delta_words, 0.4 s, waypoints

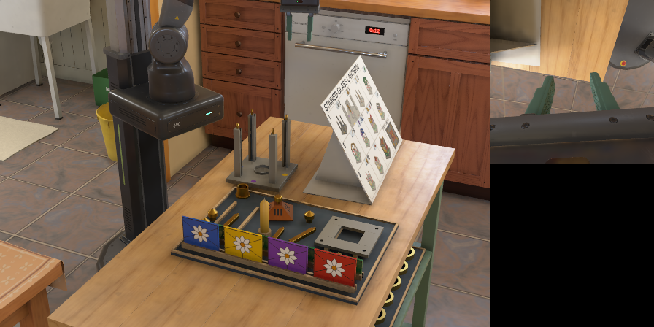R 151 623 2034, -1 100 -7, -98 0 17, 47. Base. Camera 958, -1 46 89, 100 1 0

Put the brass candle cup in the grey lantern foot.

R left 52 down 1 away 7 tipnear 2 cw 8 tipleft 1
